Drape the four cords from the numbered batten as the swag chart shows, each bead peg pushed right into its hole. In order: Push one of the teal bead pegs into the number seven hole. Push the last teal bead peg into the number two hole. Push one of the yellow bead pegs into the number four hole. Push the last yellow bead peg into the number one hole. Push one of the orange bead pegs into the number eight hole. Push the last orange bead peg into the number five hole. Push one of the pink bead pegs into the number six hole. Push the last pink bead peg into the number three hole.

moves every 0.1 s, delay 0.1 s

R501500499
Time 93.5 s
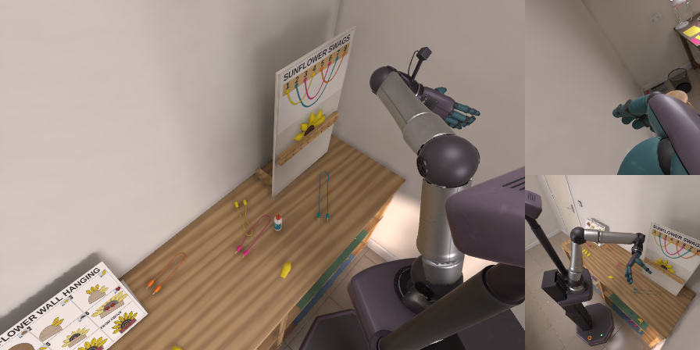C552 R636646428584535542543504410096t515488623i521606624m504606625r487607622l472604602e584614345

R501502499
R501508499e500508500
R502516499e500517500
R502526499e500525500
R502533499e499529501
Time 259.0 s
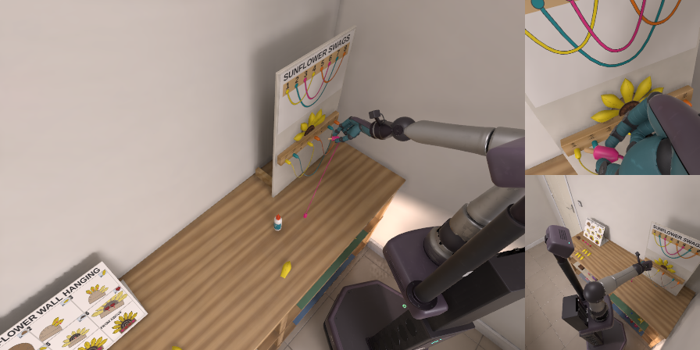C552 R566707455428570497496500600004t516533624i516561625m506544567r490542560l478541555e659635370

R532527525500516500500
R529522523500515500500
R528521521500514500500
R530519522501514499500
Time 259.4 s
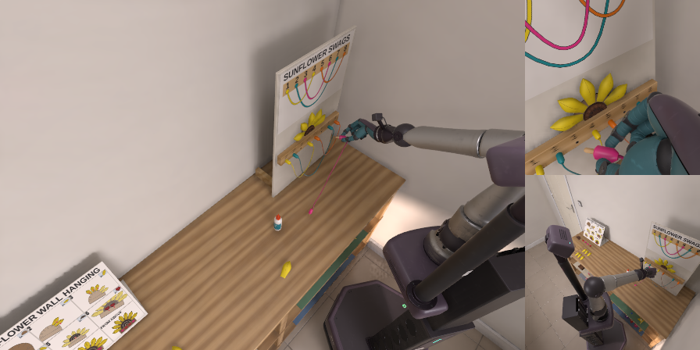C552 R576716464429570509513501599004t516533624i516561625m506544567r490542560l478541555e654634371

R536518527501516499500
R542518531501518499500e485502510
R549518537500522500500
R557518544500525500500
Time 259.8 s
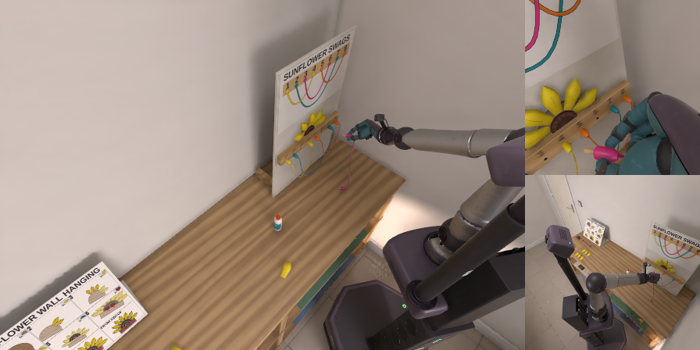C552 R585721473431570521530500595004t516533624i516561625m506544567r490542560l478541555e648635374

R558522552500527500500
R551528558500528499500
R527537556500526499500
R494546548500523499500
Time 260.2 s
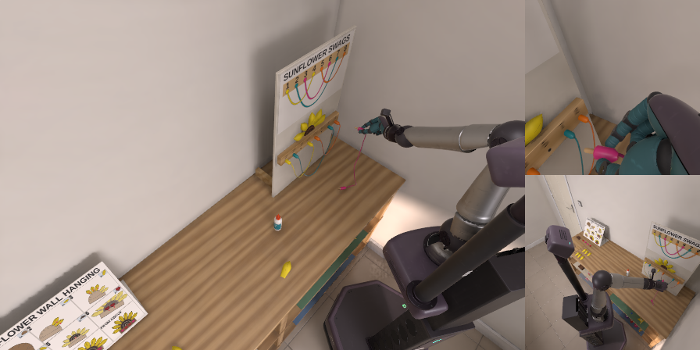C552 R602728490440569539555501584004t516533624i516561625m506544567r490542560l478541555e642637386

R464551535500519499500
R444551524500514499500
R437547515500510499500
R439542510e460535539
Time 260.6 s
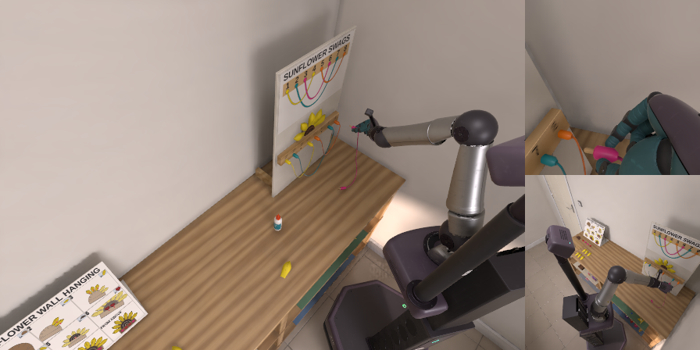C552 R593743502449570550570500571004t516533624i516561625m506544567r490542560l478541555e627647403

R448536508
R458529506
R470521505
hold
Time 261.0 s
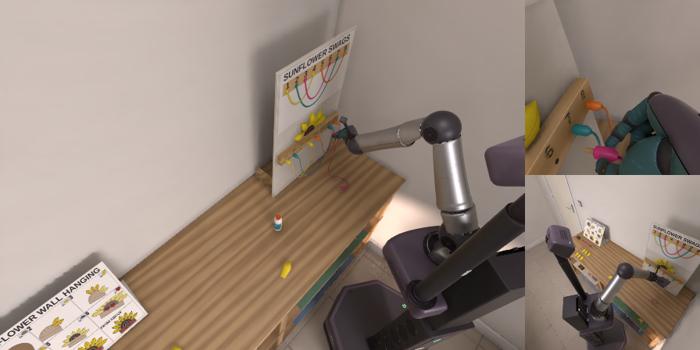C552 R576755505451571552573500569004t516533624i516561625m506544567r490542560l478541555e618656411

R492505500
hold
R500499499
hold
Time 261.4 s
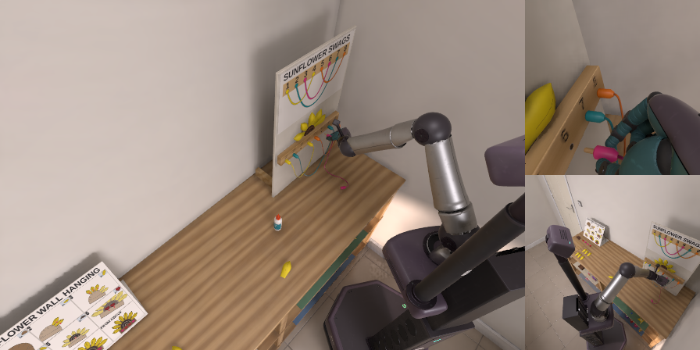C552 R573757505451570552573500569004t516533624i516561625m506544567r490542560l478541555e617657412

hold
hold
hold
hold
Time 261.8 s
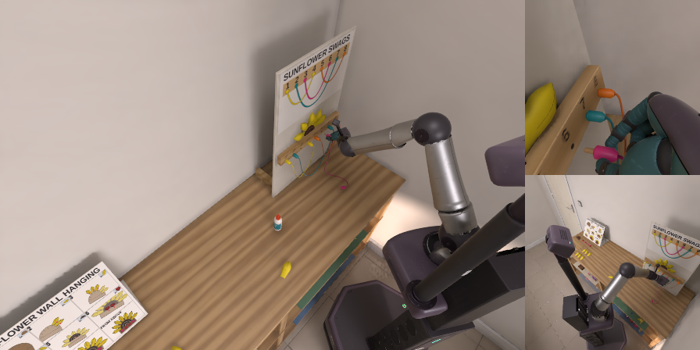C552 R573757506451570552573500569004t516533624i516561625m506544567r490542560l478541555e617657412

hold
hold
hold
R501499500
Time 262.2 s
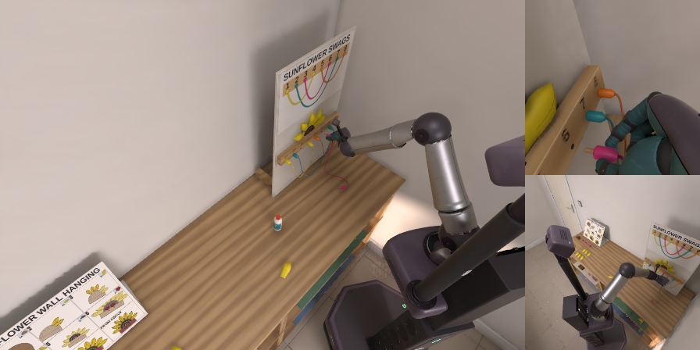C552 R573757506451570552573500569004t516533624i516561625m506544567r490542560l478541555e617657412

R499499503
R496498506501499501500
R494498508
R494499508
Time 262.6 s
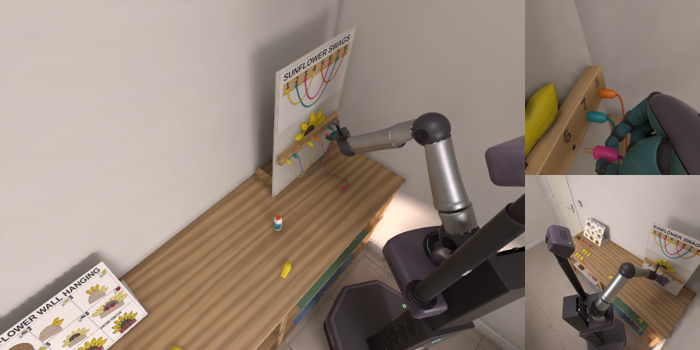C552 R572757507451570552572500569004t516533624i516561625m506544567r490542560l478541555e617658413

R494499507
R495499506
hold
hold
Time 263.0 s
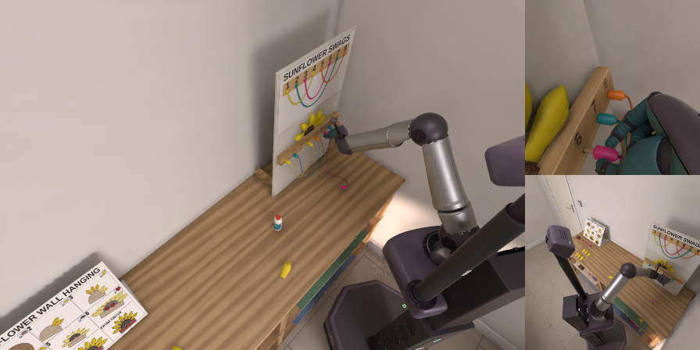C552 R570757509450570552572500569004t516533624i516561625m506544567r490542560l478541555e616660414

R500499500
hold
hold
hold
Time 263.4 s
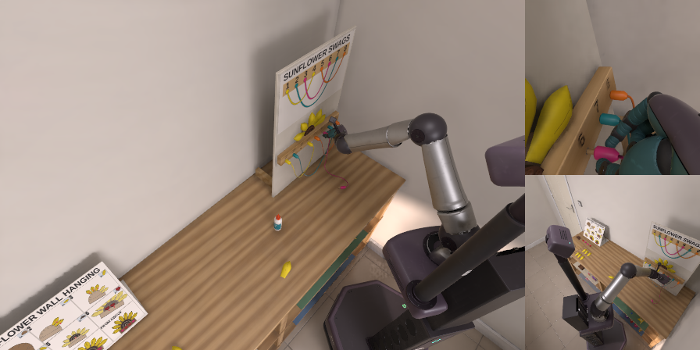C552 R569757510450570552572500569004t516534624i516561625m506544567r490542560l478541555e616660414

hold
hold
hold
R500499500t501504500i501494499
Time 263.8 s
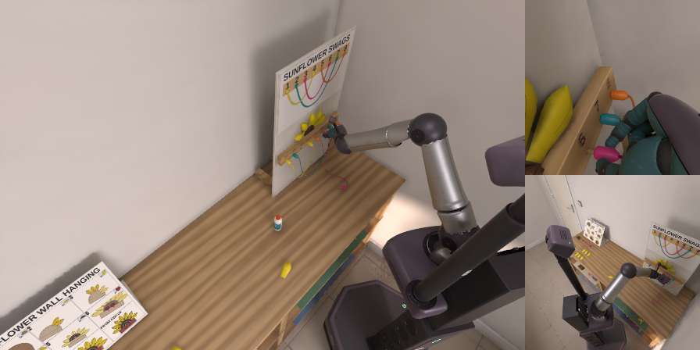C552 R569757510450570552572500569004t516534624i516561625m506544567r490542560l478541555e616660414

R498499501t501508498i501490497r500500499
R495500501t502513496i502486495m500500498r500500498l500500498
R493500501t502515495i502486495m500500497r500501497l500501498
R493500502t502518494i503483494l500501498
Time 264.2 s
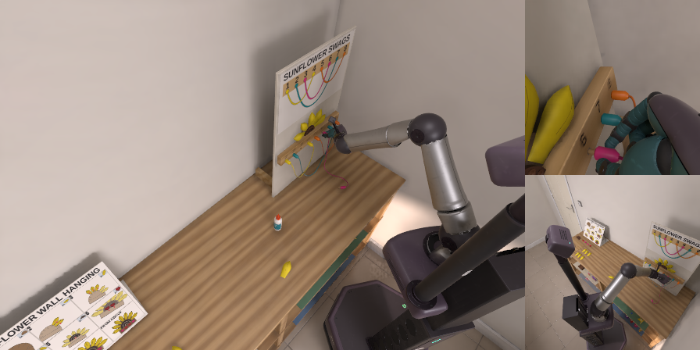C552 R569756510450570552572500569003t516534624i516559624m506544566r490542559l478541553e615660415

R493500502t502520492i503480492m500501497r500501498l500501498
R492499503t503523491i504477490
R491500503t504525489i505474487
Rt505527487i506471485r500500499
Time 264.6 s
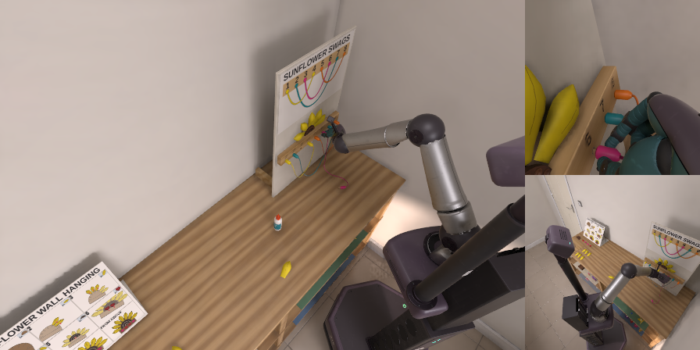C552 R567757511451570552572500569002t515536623i518560625m506545563r490543557l478542551e614661415

Rt506526488i503471485
hold
R495501499t507526488i505472486
hold
hold
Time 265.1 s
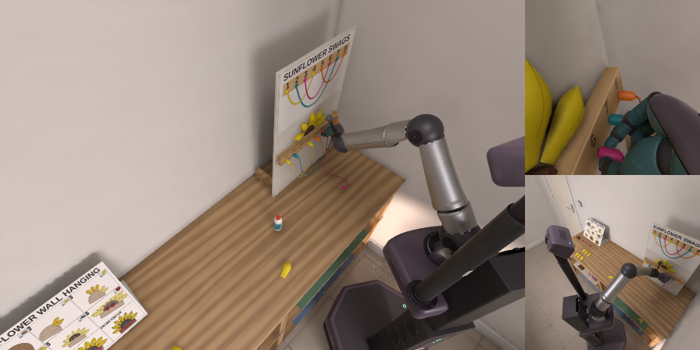C552 R567756511451570552572500569001t514537623i516560624m506545563r490543556l478542551e614662415

R498500500t506520492i504478491
R501499500501500501500t502507498i501492498
R505501499506499506500t499499500i498501500
R507502498511497511500t498497500i494504500
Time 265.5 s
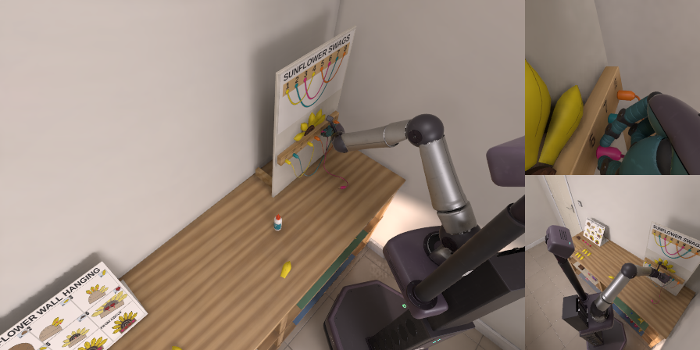C552 R567756512450568553572500569001t515536623i519560625m506545563r490543556l478542551e614661415

R508505496510497510500t499497500
hold
Ri499500500
Ri500498500
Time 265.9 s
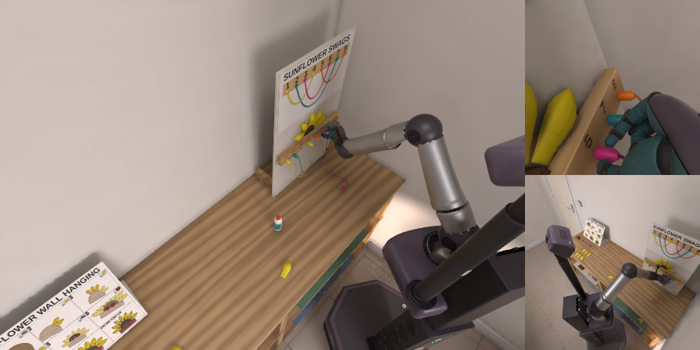C552 R568757511443559557571500571006t514533623i517563625m506545563r490543556l478542551e614662416

Ri500498500
hold
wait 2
Rt500497501i499497501m500498512r500498510l501497509
hold
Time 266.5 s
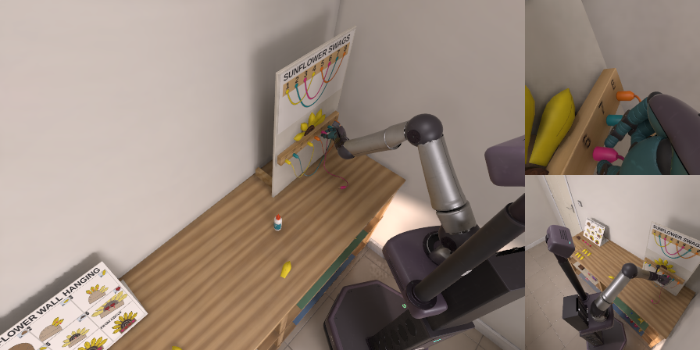C552 R568757511443559557571500571006t514532624i516561625m506544565r490542558l478541553e614662416

R500499500t501498501i500496500
R496499500500499501500t501506499i501493498m500501502l500500501
R493499500t502519494i503483492m500500498r500500498l500501498
R492499500t503529488i505473486m500500497r500500497l501500497
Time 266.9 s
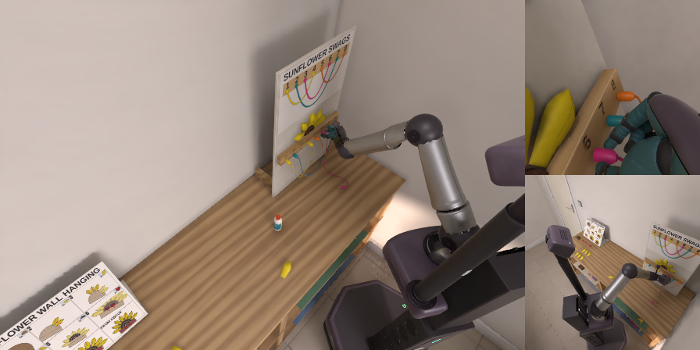C552 R568757512442558557571500571004t515532624i516558625m506544574r490541565l478539559e614662416

R493499500t504530487i506470484m500500497r500500497l501501497
Rm500500497r500500497
Rt505528488i506470485m500500497r500500497l501500498
Rm500500497r500500497l500500498
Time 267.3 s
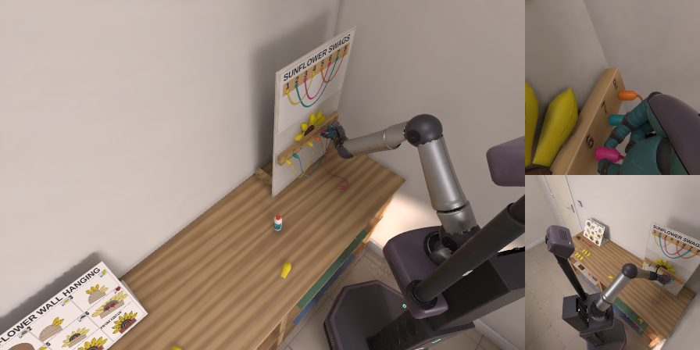C552 R567757512443558557571500571002t514534623i516558625m506544570r490541561l479540556e614663416

Rm500500497r500500497l500500498
hold
Rt505527488i506470485m500500497r500501497l500501498
R497500499t503514495i503484494m500500499r500500499l500500499
R502499499t500499500i500499500m500500501r500500501l500500501
R505498498t500498500i500502500
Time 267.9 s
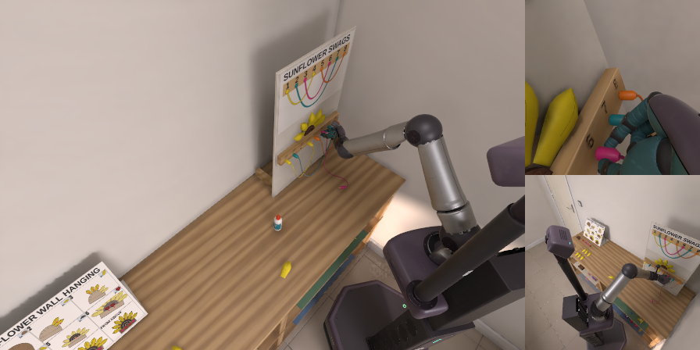C552 R567757512442558557571500571002t514534623i516559625m506544566r490541558l479540553e614663416

R506497497t500496500i499503500
R509493493t500493500i499507499m500500502r500500502l500500502
R515488487t501493501i500508500m500500502
R524486479i500505500m500500502r500500502l500500503
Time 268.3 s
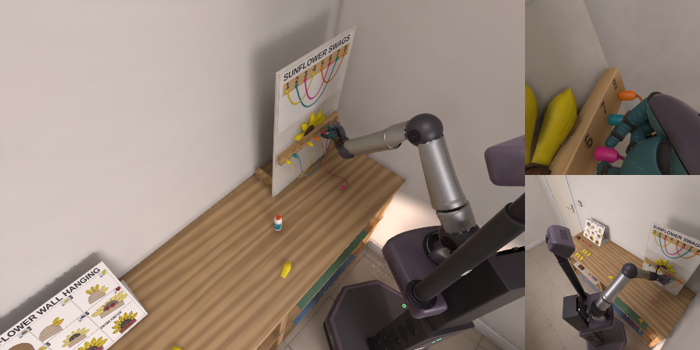C552 R568756511442558557570500571011t514528623i515565625m507544569r490541560l478540555e616660415

R533490470500499500500t501498501m500500502r500500502l500500502
R540504467499494499500m500500502
R543523467499485498500m500500502r500500502l500500502e539494511
R544541471498477497500m500500502r500500502e550507528
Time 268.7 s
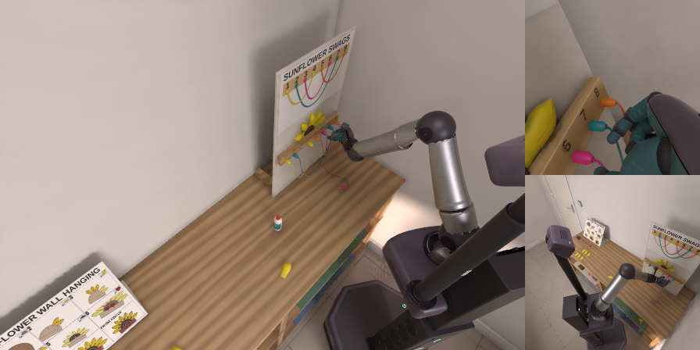C552 R578754502441559555568500573016t515525625i515568625m507544571r490541563l478540557e623655412

R541551474497471497500m500500502e560519540
R537554477497467497500m500500502r500500502l501499501
R535556477497464497500
R536558478498462496500
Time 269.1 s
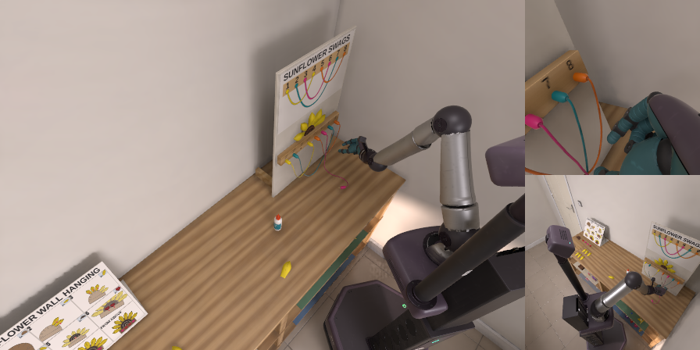C552 R590770494430563534544499590016t515525625i515568625m507543573r490540565l479540559e642661425

R537561477498461496500
R536563478499460496500e577558530
R534566479500461496500e561559526
R526567481501468496500e538558524
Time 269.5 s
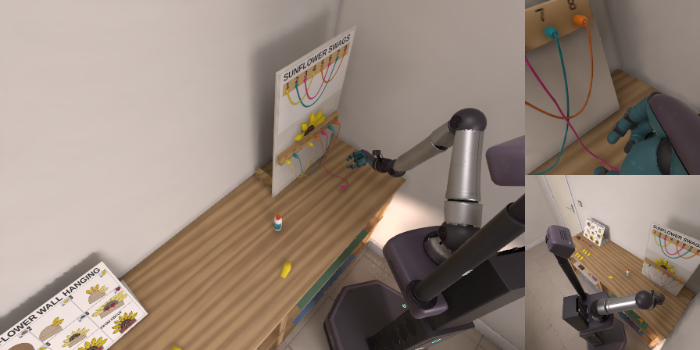C552 R600788487425566503504500600016t515525625i515568625m507543574r490540566l479539559e665677435

R517566484501476496500
R507558488
R499548492500493499500
R497532495
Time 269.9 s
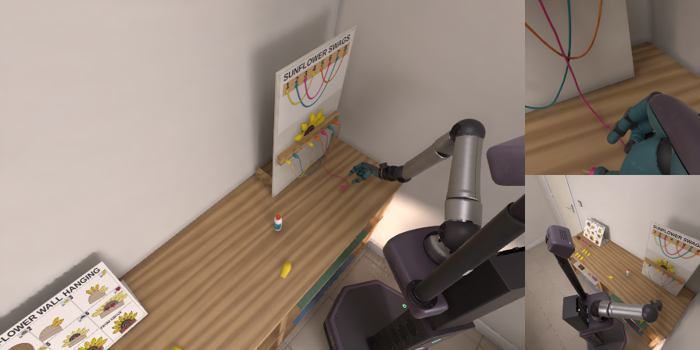C552 R605808482429569485479500598016t515525625i515568625m507543574r490540566l479539559e670694442

hold
hold
hold
hold
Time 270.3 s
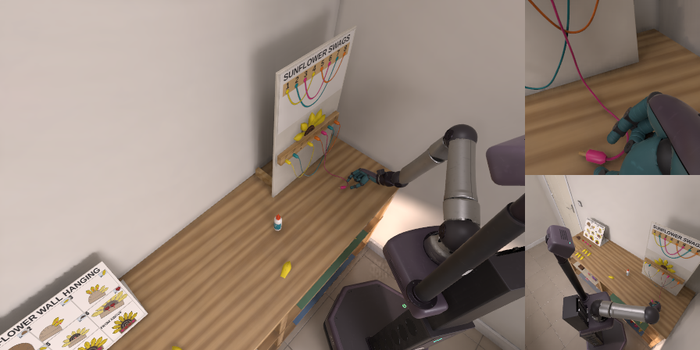C552 R605814481429569484478500598016t515525625i515568625m507543574r490540566l479539559e669698443

hold
hold
hold
R499500499
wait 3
R489505501
R480512503500501499500
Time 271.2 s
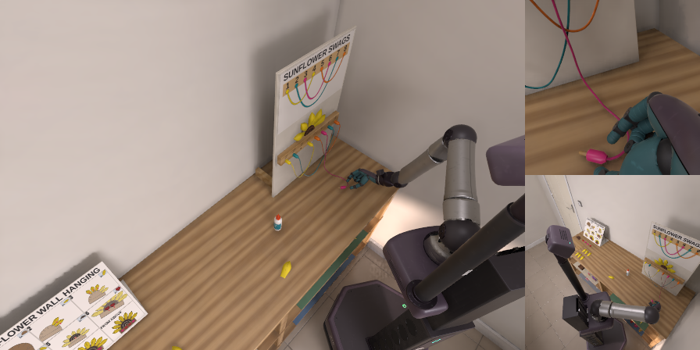C552 R604815481429569484478500598016t515525625i515568625m507543574r490540566l479539559e669698443

R478518503
R484520501
R492517499
R497513499
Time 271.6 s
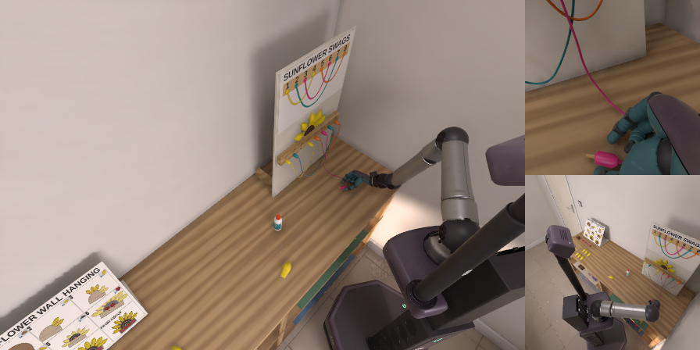C552 R598820482430569484479500598016t515525625i515568625m507543574r490540566l479539559e665704446

hold
hold
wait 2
Rt499506500i500496500
hold
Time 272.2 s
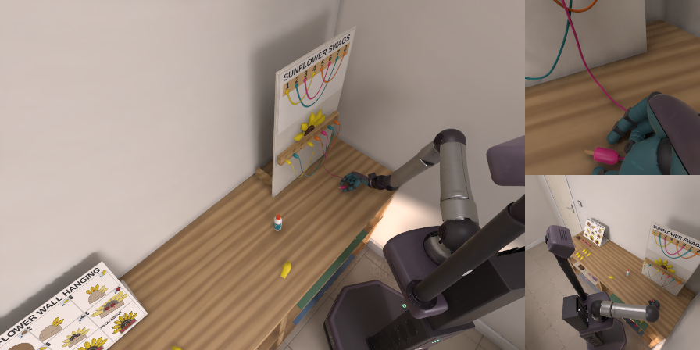C552 R598822482430569485479500598016t516525625i515568625m507543574r490540566l479539559e665706446

Ri500496500
Rt499506500i500495500
Rt498506500i500495500
Rt498506500i500495500
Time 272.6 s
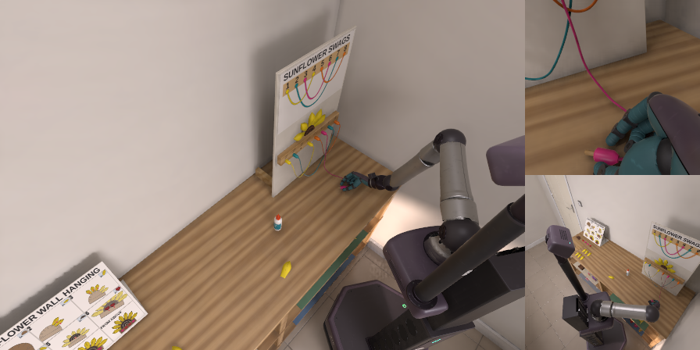C552 R598822482430569485479500598008t517531625i516564626m507544574r490540566l479539559e665706446

R500501498500500500500t498507499i500494500
R500499498t498505499i500498500
R500495498t499506498i501494498
R500487498t499509497i501491497m500500497r500500497l500500497
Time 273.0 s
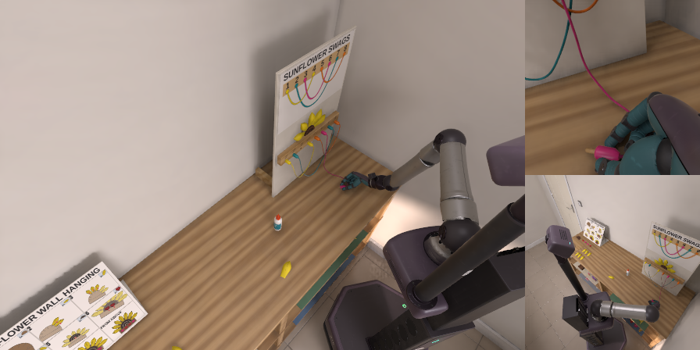C552 R598822482429569485479500598003t516535625i516562626m507544574r490540566l479539559e665705446

R500476498t500507497i501492497
R501466499t500505498i500495498m500500497
R501467499t501505499m500500497r499500497l500501498
R501477499m500500497r499501498
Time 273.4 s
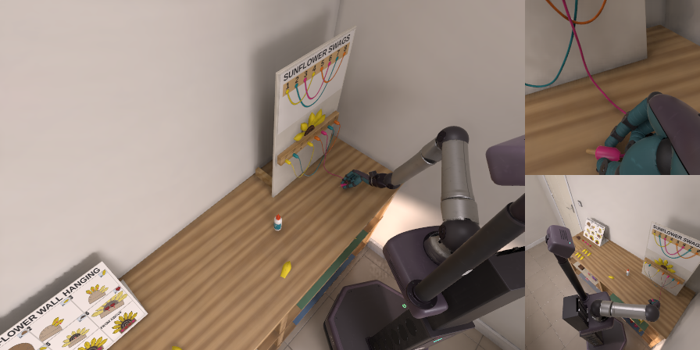C552 R598815482430569485479500598003t515535624i515561625m507544571r491540563l479539557e665698444

R500488499
hold
hold
hold
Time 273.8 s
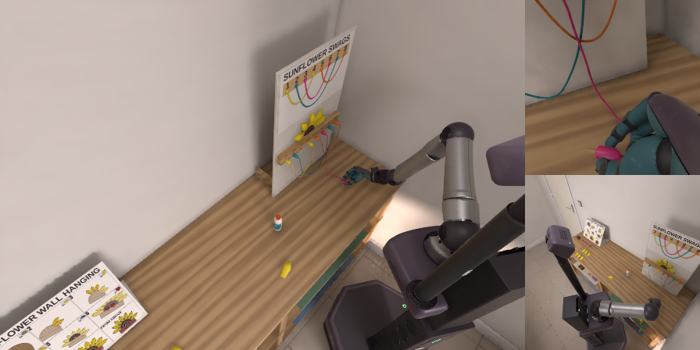C552 R598811482430569485479500598003t516534625i515561625m507544568r490541561l478540555e665695443

hold
hold
hold
hold
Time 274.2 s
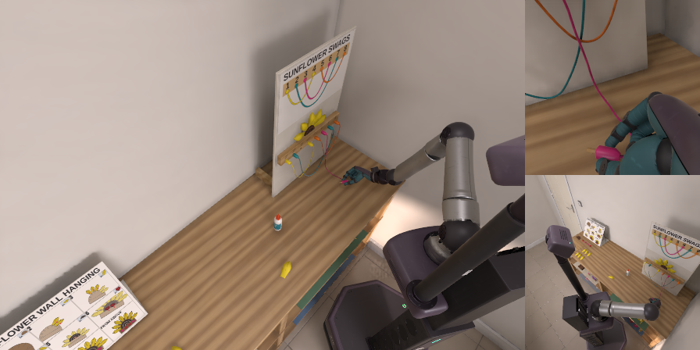C552 R598811482430569485479500598003t516534625i515561625m507544568r490541561l478540555e665695443

hold
R497486499
R492472500500501500500
R486455500500505500500
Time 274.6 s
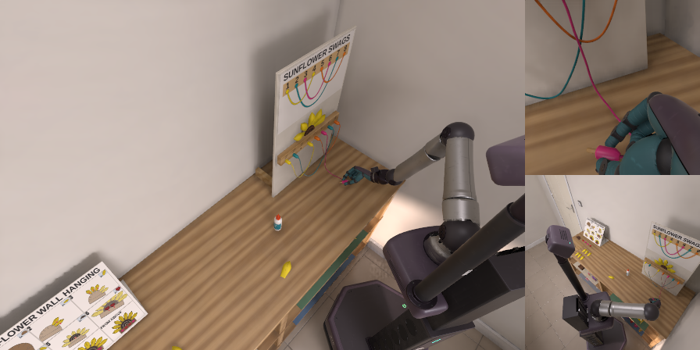C552 R597809482429569485479500598003t516534625i515561625m507544568r490541561l478540555e665693442

R482445499500510500500e479449481
R478439496500519500500e459439474
R474436493500527500500e441434467
R472438490500532500500e429435459
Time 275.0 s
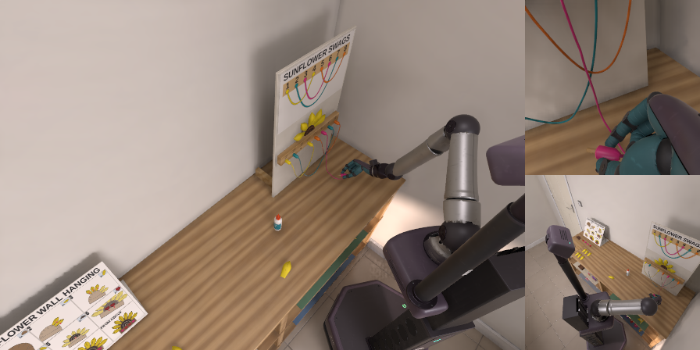C552 R592793482428569493491500600003t516534625i515561625m507544568r490541561l478540555e655675435

R469442487500534500500e424441451
R467446484500534500500
R465452481500533500500
R463457479501532500500
